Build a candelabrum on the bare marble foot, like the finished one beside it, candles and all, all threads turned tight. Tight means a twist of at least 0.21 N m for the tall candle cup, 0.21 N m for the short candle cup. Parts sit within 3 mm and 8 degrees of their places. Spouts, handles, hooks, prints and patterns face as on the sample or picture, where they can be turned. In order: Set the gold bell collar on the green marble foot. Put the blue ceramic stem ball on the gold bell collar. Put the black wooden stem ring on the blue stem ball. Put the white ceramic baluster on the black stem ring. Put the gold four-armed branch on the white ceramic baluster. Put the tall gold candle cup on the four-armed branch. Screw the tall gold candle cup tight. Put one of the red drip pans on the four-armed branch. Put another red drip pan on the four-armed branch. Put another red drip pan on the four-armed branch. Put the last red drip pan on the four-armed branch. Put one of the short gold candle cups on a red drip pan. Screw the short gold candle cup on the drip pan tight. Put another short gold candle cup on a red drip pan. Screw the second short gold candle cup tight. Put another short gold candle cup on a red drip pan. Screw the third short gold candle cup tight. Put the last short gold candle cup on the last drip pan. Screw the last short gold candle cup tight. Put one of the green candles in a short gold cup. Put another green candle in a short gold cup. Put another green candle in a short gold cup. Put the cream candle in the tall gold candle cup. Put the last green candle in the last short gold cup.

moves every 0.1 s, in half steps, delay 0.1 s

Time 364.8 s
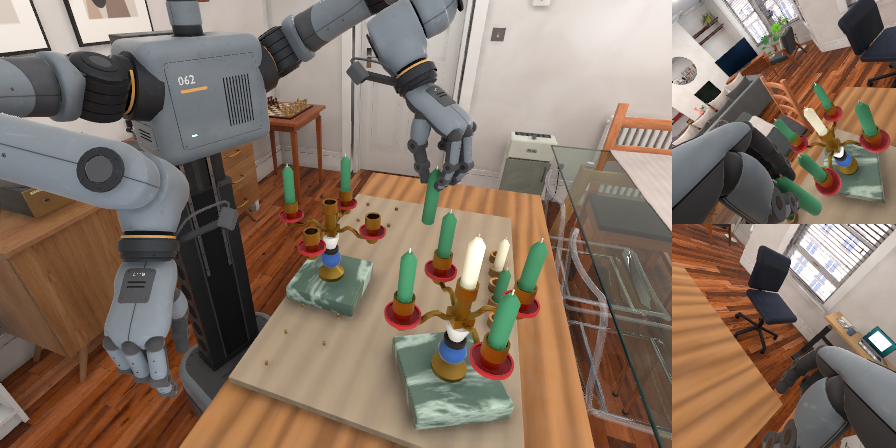C531 R444593322500600500501500400028t516516623i526576625m506543575r487540567e358518354 L530557381500600499427501568012t517469623i525440625m506440624r487458557e518490485

L391500511501498502500
L393500510
L393500510500498500500
L393500510e466470468
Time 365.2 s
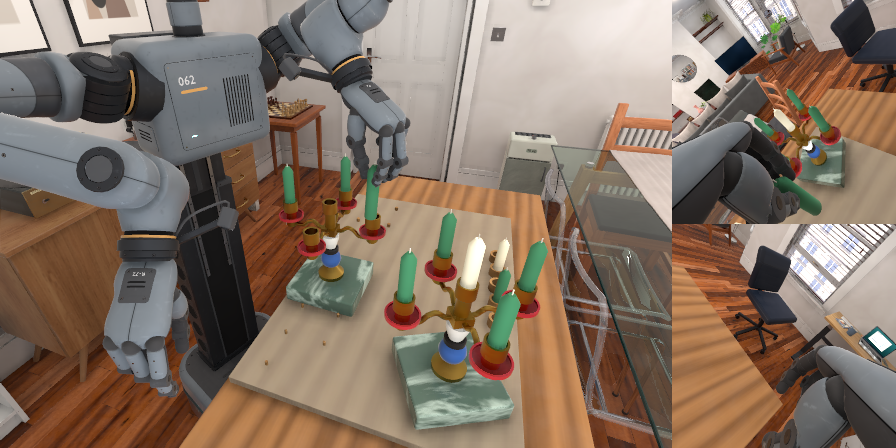C531 R444593322500600500501500400028t516516623i526576625m506543575r487540567e358518354 L506557383499600500426500567012t517469623i525440625m506440624r487458557e513484483

L400502511503498501500e463472467
L425512507
L455520505
L481514503
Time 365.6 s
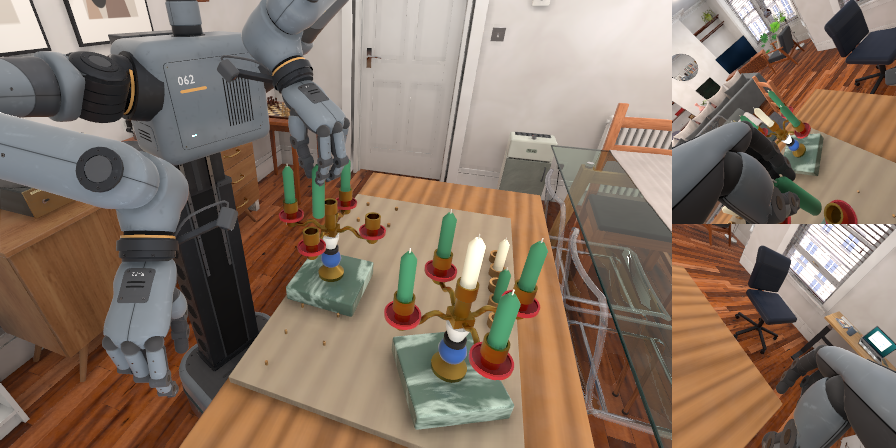C531 R444593322500600500501500400028t516516623i526576625m506543575r487540567e358518354 L486558385500600501425500566012t517469623i525440625m506440624r487458557e506479476

hold
hold
Lt503481494i499512496m500509496r500499499
L500500500
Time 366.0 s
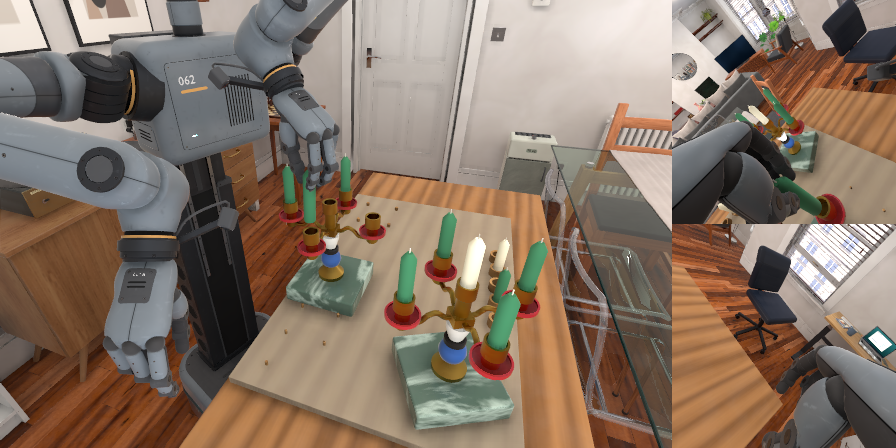C531 R444593322500600500501500400028t516516623i526576625m506543575r487540567e358518354 L483560386499600501425499566012t517469623i525440625m506440624r487458557e505479475

L499508498496500497500
L497514499494500496500
L496516500495500494500
L498514501495500494500
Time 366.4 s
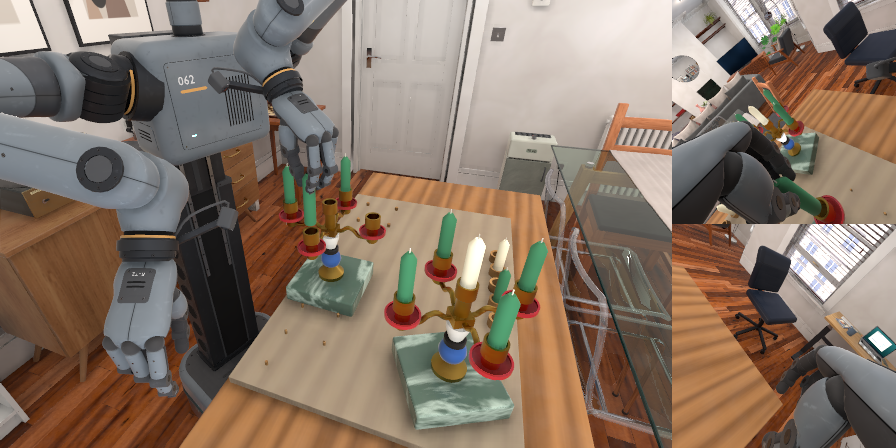C531 R444593322500600500501500400028t516516623i526576625m506543575r487540567e358518354 L483561385501600498425502566012t517469623i525441625m506440624r486457556e505479474

L498508501
Lt502482494i499511496m500508496
hold
hold
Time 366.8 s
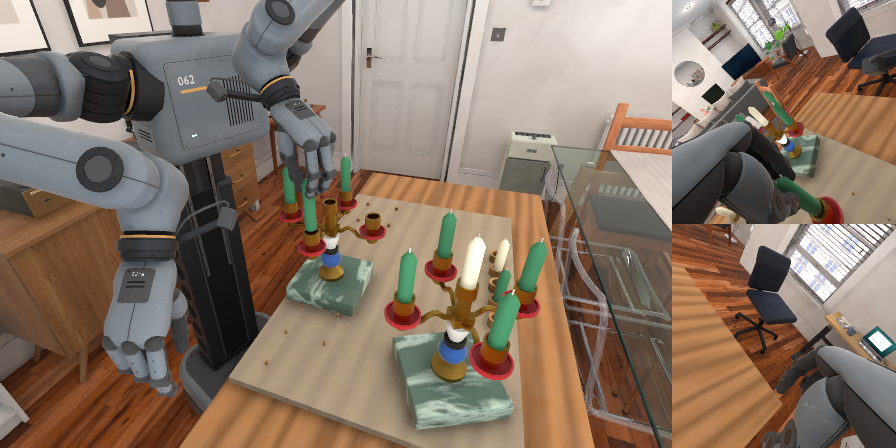C531 R444593322500600500501500400028t516516623i526576625m506543575r487540567e358518354 L483563385504600496425505566012t517469623i525441625m506440624r486457556e504479473

L501502502
L498506501t503481494i499512496m500509496
L500510500
L503510501
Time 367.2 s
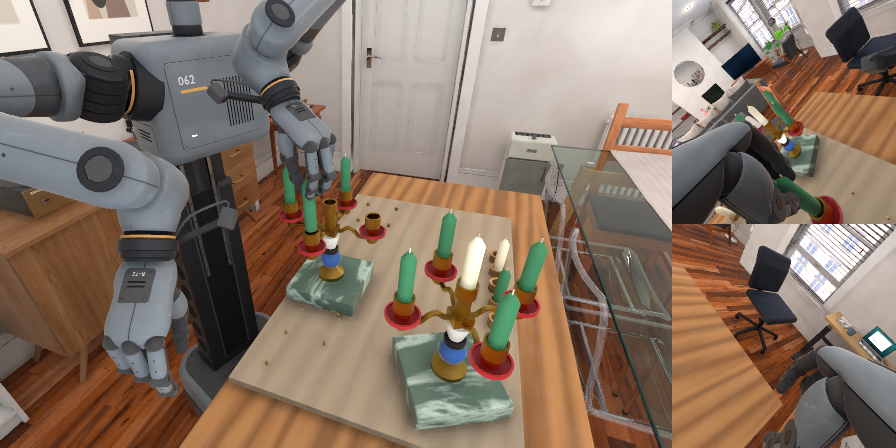C531 R444593322500600500501500400028t516516623i526576625m506543575r487540567e358518354 L483564385504600496425505566012t517469623i525441625m506441624r486457556e504479473

L504510500
L503510501
L500500500
hold
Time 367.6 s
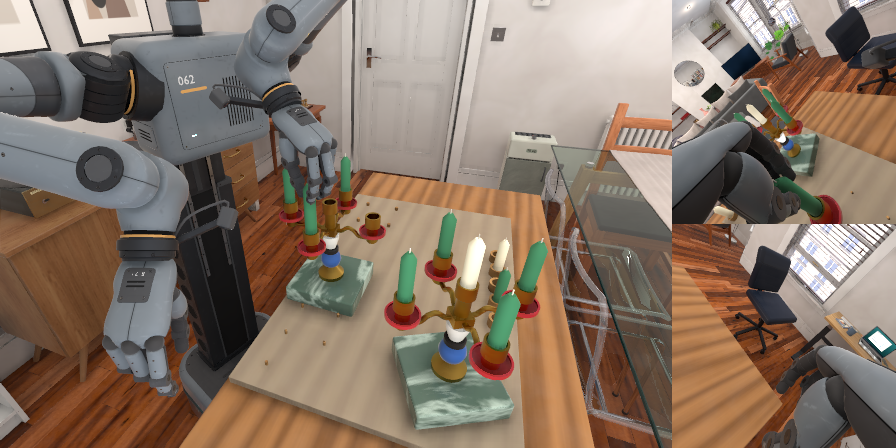C531 R444593322500600500501500400028t516516623i526576625m506543575r487540567e358518354 L483566385503600496425505566012t517469623i525441625m506441624r486457556e505479472

L502498499
hold
hold
hold
hold
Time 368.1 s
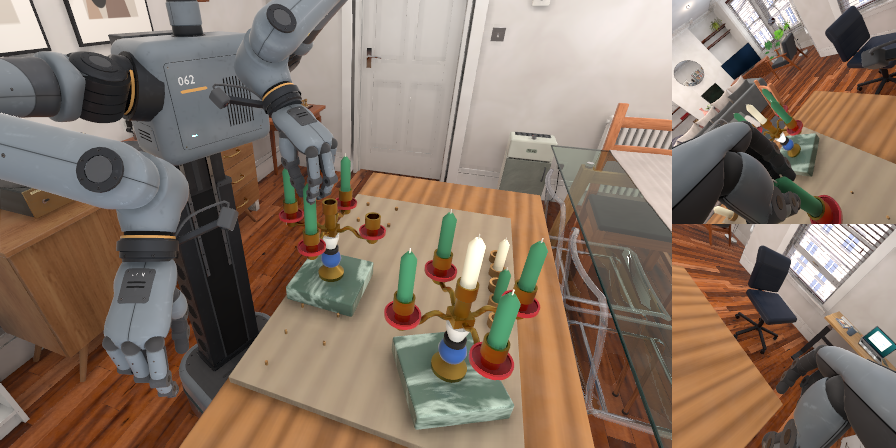C531 R444593322500600500501500400028t516516623i526576625m506543575r487540567e358518354 L483566385503600496425505566012t517469623i525441625m506441624r486457556e505479472

L501506502t503472489i499516493m500512494r500500501
L501514502t504465484i498520491m500516492
L501522502t504464483
L502524499t505464483i498521491m500517491
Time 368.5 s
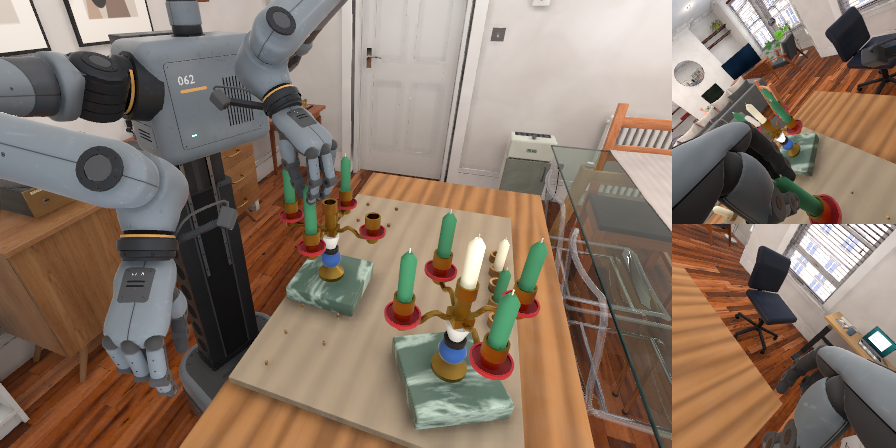C531 R444593322500600500501500400028t516516623i526576625m506543575r487540567e358518354 L483567385504600496425506566011t516468623i525441625m506441624r486457557e505480472

L503520501r500500499
L503514501
hold
hold
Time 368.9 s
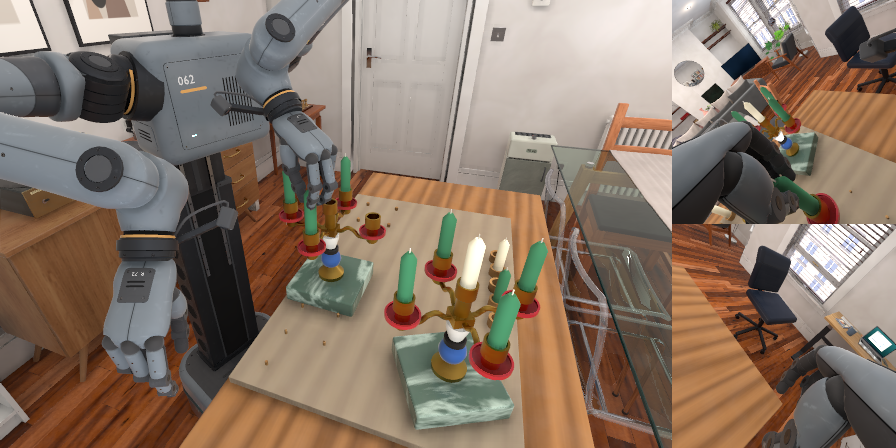C531 R444593322500600500501500400028t516516623i526576625m506543575r487540567e358518354 L483568385504600496425506566011t516468623i525441625m506441624r486457556e505480471

L501518502
L503524501
L503522501
hold
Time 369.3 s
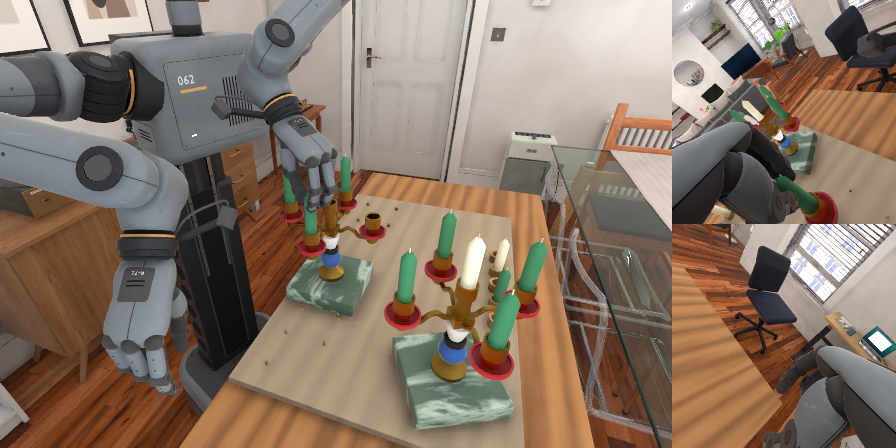C531 R444593322500600500501500400028t516516623i526576625m506543575r487540567e358518354 L483570385504600496425506566011t516468623i525441625m506441624r486457556e505481470

hold
L503514501
L503516501
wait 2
L503508501500500500500t503481494i499511496m500509496
L501500502t500499500i500501500m500501500
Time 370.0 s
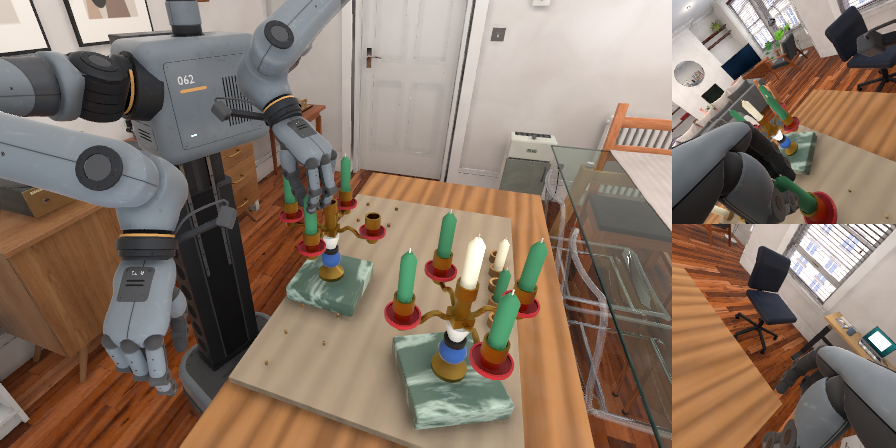C531 R444593322500600500501500400028t516516623i526576625m506543575r487540567e358518354 L483570385504600495425506566011t516468623i525441625m506440624r486457556e505481470

Lt500501500i500499500m500499500
L501500502t500501500i500499500m500499500
Lt500501499i500498499m500498499
Lt500502500i500497500m500497500
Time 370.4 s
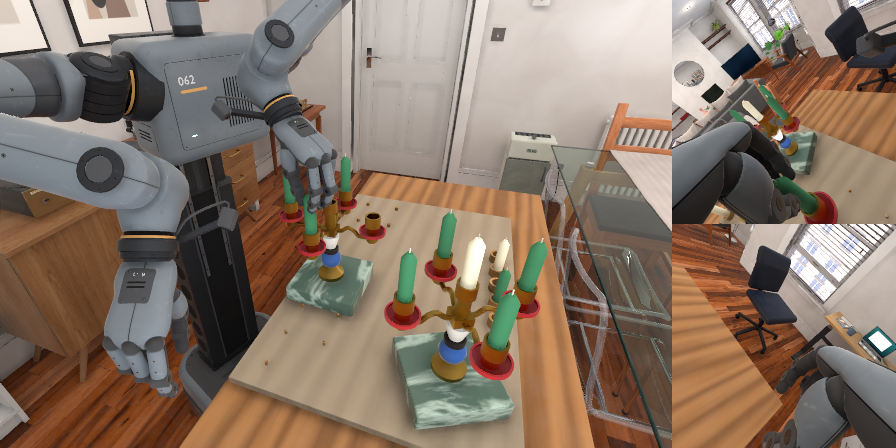C531 R444593322500600500501500400028t516516623i526576625m506543575r487540567e358518354 L483570385504600495425506566016t516471623i525439625m506439625r486457556e505481470

Lt500508500i501490500m500491500r500501504
L504498503t500513500i502484499m500486500r500503506
L515488517t500516500i502483499m500483500r500502507
L532478533499498498500t500511500i501488500r500501506
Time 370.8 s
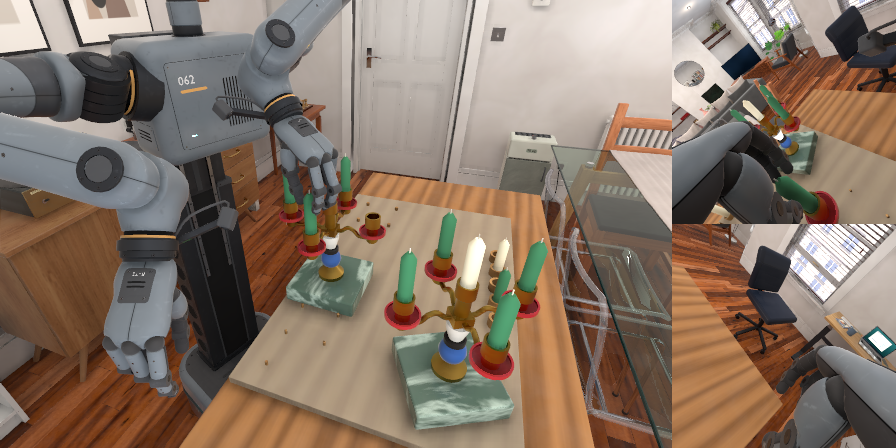C531 R444593322500600500501500400028t516516623i526576625m506543575r487540567e358518354 L484570386504600495425506566036t516480623i526427625m506428624r487459560e505481471

L557486541r500500505
L581502540501496502500i500499500
L596518534502494504500e534514557
L601528527501494502500
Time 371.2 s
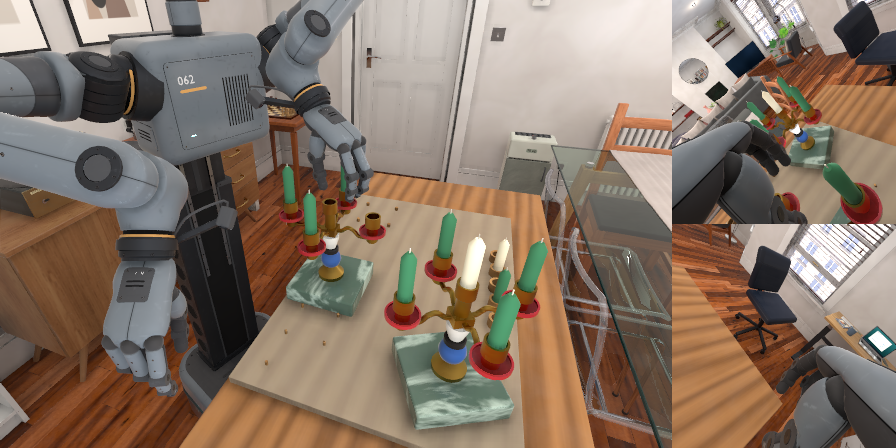C531 R444593322500600500501500400028t516516623i526576625m506543575r487540567e358518354 L497568394503600495423506564053t516488623i527419625m506419624r487460566e511481483

L602532524502494499500
L602534524503494501500
L600534525501494502500
L603532526500492500500
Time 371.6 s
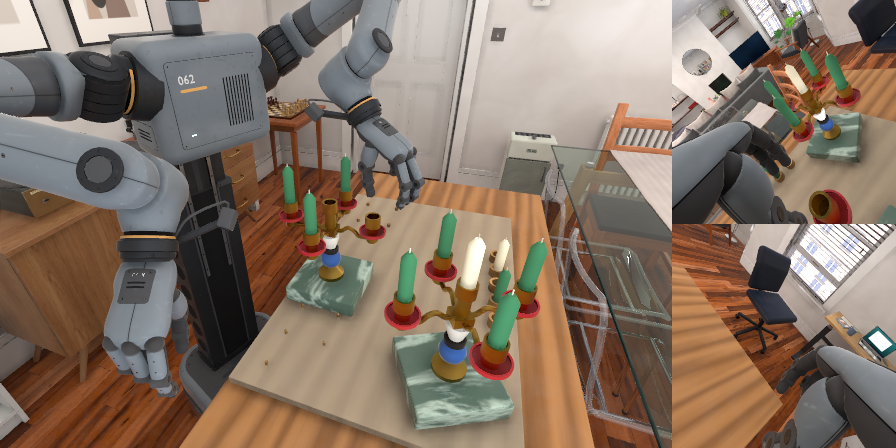C531 R444593322500600500501500400028t516516623i526576625m506543575r487540567e358518354 L520576400503600497421504561053t516488623i527419624m506418624r487460566e517486493

L603532526500492500500
L603532526501494502500e514524522
L603532526503494501500
L600532525502494499500
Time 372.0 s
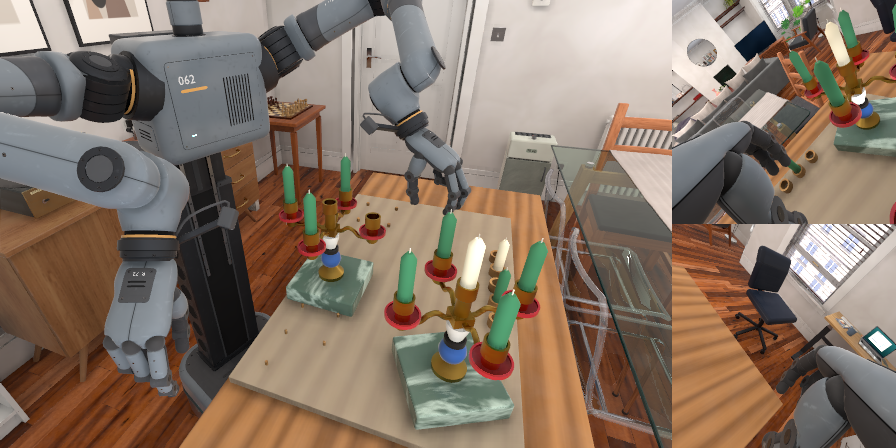C531 R444593322500600500501500400028t516516623i526576625m506543575r487540567e358518354 L543583406502600498418503557053t516488623i527419624m506418624r487460566e522492499

L600532525500494500500
L603532526500492500500
L603532526501492502500
L601532527501494502500
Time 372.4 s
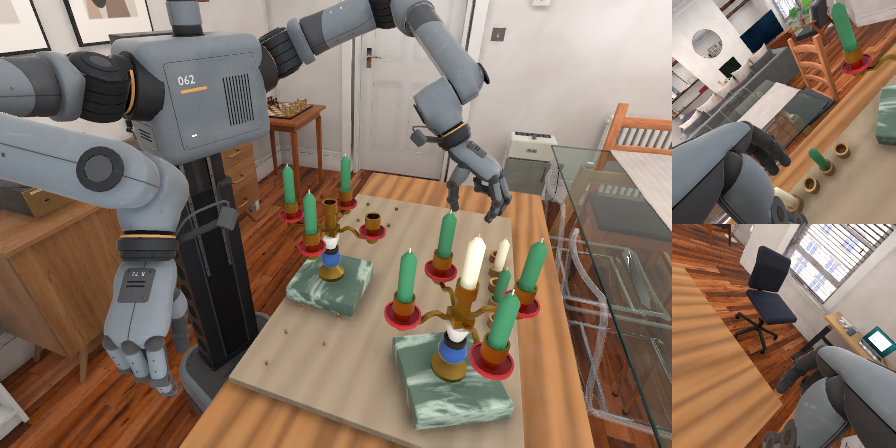C531 R444593322500600500501500400028t516516623i526576625m506543575r487540567e358518354 L565590411501600499415501552053t516488623i527419624m506418624r487460566e525499501

L598534524500494500500
L587536521500494500500
L556540514
L529538508
